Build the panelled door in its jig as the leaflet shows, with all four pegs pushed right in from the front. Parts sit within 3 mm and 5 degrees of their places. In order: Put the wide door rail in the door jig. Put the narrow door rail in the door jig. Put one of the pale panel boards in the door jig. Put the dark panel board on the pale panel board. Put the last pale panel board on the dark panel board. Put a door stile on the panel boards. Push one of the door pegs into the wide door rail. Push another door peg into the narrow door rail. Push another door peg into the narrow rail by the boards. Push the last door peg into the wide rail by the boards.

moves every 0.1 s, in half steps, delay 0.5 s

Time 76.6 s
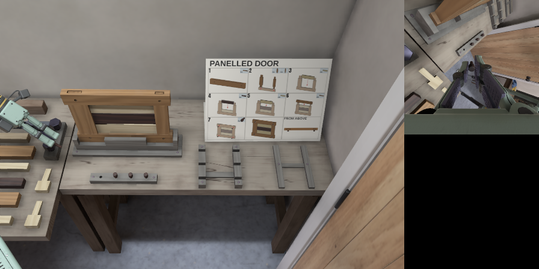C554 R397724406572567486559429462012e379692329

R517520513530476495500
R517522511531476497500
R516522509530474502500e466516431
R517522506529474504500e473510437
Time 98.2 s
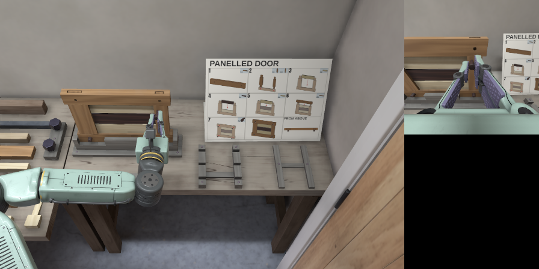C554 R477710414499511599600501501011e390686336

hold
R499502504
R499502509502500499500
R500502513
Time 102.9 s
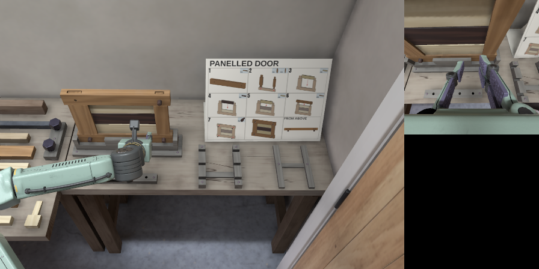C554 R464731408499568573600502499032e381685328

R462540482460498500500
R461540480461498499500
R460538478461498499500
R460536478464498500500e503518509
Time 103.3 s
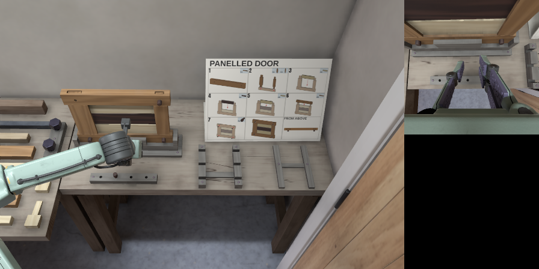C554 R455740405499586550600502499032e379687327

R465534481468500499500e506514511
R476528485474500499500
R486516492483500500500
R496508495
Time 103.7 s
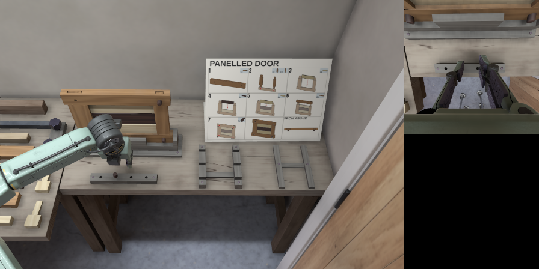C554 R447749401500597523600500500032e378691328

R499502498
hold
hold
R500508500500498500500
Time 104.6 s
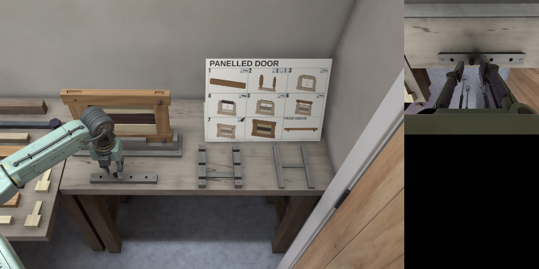C554 R440756397500600500600500500032e379696330

hold
hold
hold
hold
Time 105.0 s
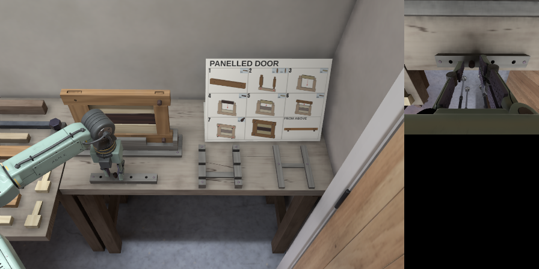C554 R440759397500600500600500501031e379698331

hold
R500488500
R500478500
R500470500e504480499
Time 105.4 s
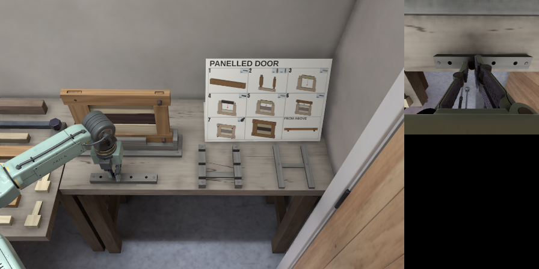C554 R440761397500600500600500501012e379699331

R498468501502500499500
R499474503513500500500
R499484503523498500500
R497488503532498499500
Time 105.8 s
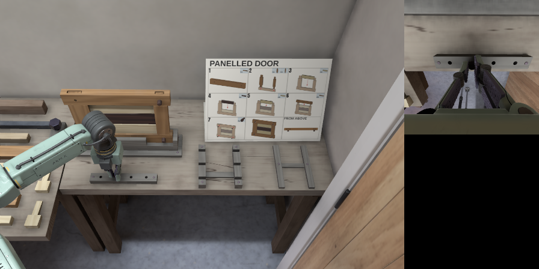C554 R440760397500600500600500501011e379698331

R494486506538500499500e465488457
R492484507538500499500
R492484507538498499500
R491482510539498501500
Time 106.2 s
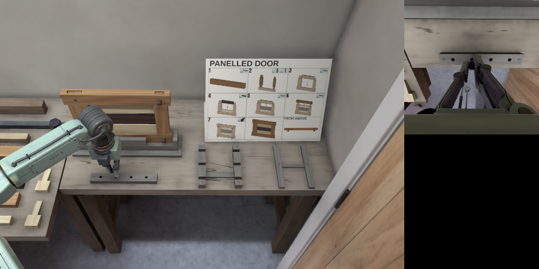C554 R440754397500600504600500501011e378695329

R489476510539500501500
R485470512539500501500
R483466512539500501500
R482462515539500501500e477502460
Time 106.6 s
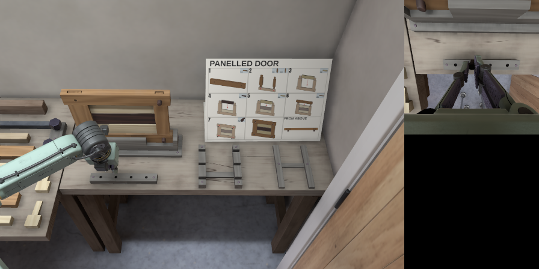C554 R439751398500596529600499502011e371693321

R480458516539500501500
R476454517540500500500
R476452515539500501500
R472448517539500501500
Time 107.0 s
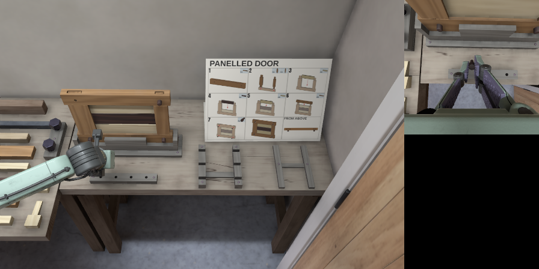C554 R437746400500583555600499502011e365693312

R473446518539500501500
R469444520540500500500
R467442521540500500500
R465440521539500501500
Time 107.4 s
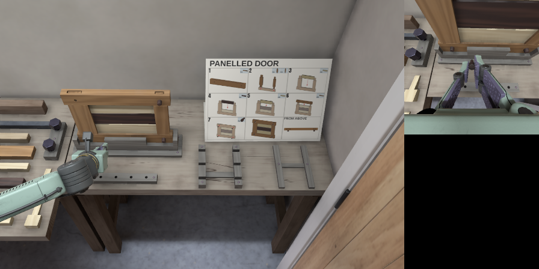C554 R432737404499565576600499502011e360695303

R466440523539500501500
R468444522537500502500
R470450522532500501500
R477464519523500500500
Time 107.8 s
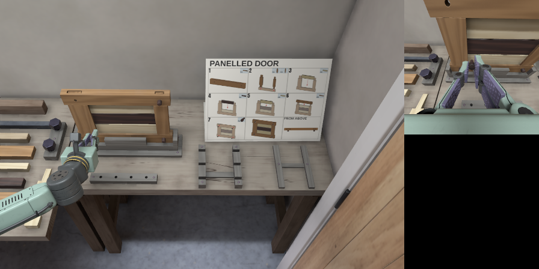C554 R426725408499540592600499502011e356702296

R488480513515500501500
R496492506
hold
hold
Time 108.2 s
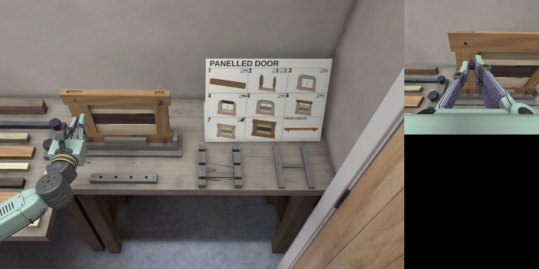C554 R419712412499514599600499501011e353713291

R499500504502500499500
R502500510
R500500513503500501500
R501500515503500501500
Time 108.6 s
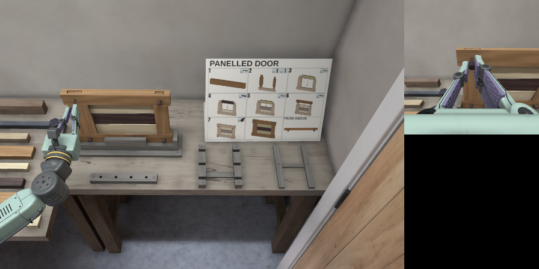C554 R416707415499501600600500501011e353719290

R501500519
R499500522
R500500523498500501500
R499500526496500499500
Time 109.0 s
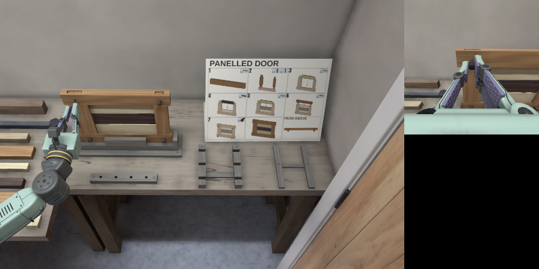C554 R416707416499500600600500501011e354720291

R500500528494500500500
R500498530494500500500
R500498528494500500500
R499498522496500499500
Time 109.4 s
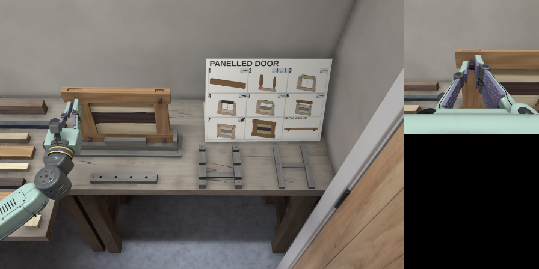C554 R416707420499499600600500501011e355720294

R498498513497500499500
hold
hold
R499502503504500501500
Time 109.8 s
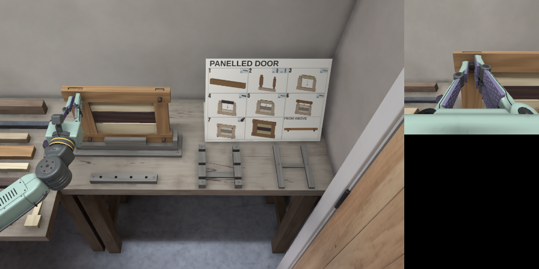C554 R416707426499504600600500501011e356716298

R500502494509500501500
R500502487511500500500
R501502485508500499513
R500502489504500501500
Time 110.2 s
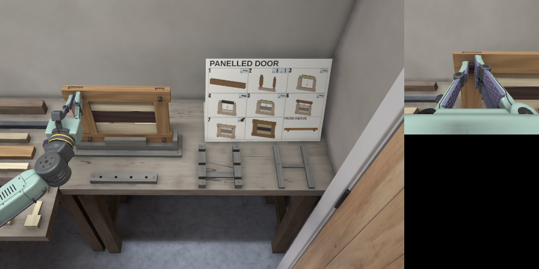C554 R416706426499506600600500501010e356713299

hold
hold
R501500497500500500506
R501500485
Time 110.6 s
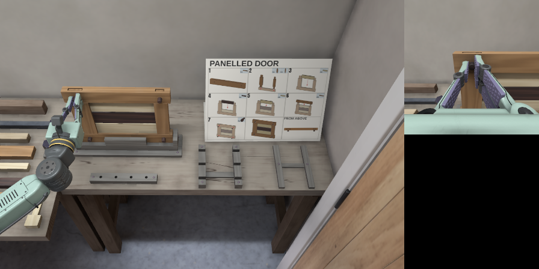C554 R416707425499500600600500501011e356718298

R500500470497500499540
R497498452489500500540
R500496441478500499500
R501494444468500499500
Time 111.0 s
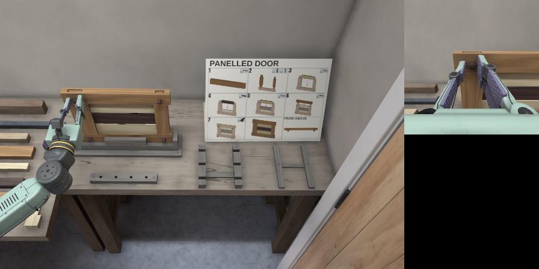C554 R416707424499499600600500501025e356720297

R502494452461500499500
R502492459460500500500
R500490460460500500500
R499488458461500499500e523400464
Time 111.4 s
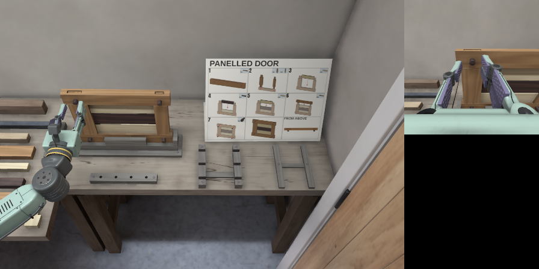C554 R416707416499504600600500501044e354718292

R501490457466500500500e516440473
R502492463474500499500e505478485
R501494474485500499500e500498494
R500498487493500498500e497506497
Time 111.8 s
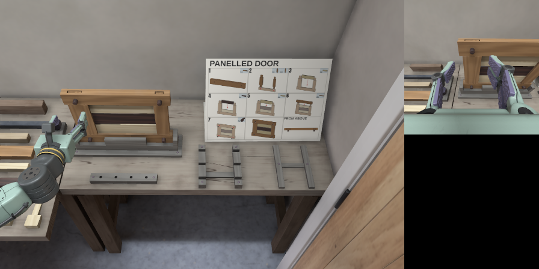C554 R416705406499531595600500501070e354694283

hold
hold
hold
hold
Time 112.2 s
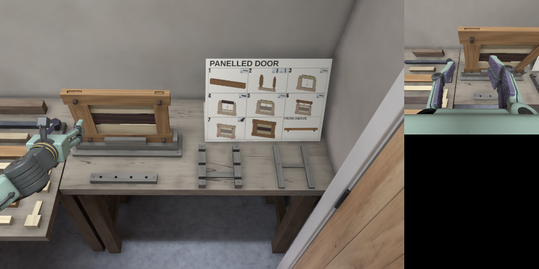C554 R416703397499550586600500501070e357680277

hold
hold
hold
hold
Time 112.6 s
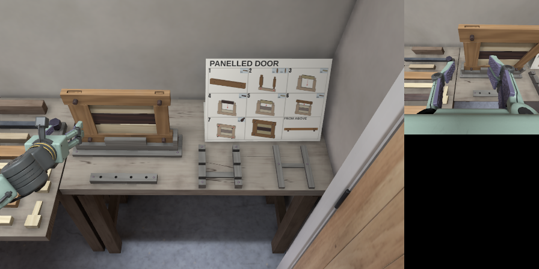C554 R416703396500552586600499501070e357681277

hold
hold
hold
hold
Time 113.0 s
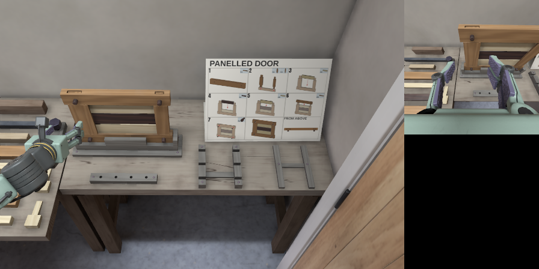C554 R416703396500552586600499501070e357681277

hold
hold
hold
hold
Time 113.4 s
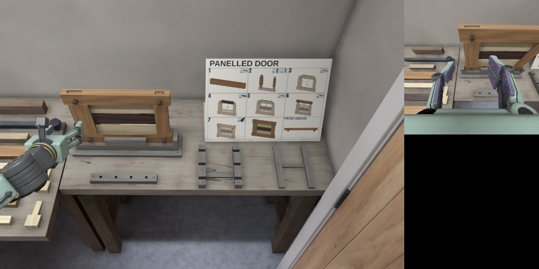C554 R416703396500552586600499501070e357681277

done
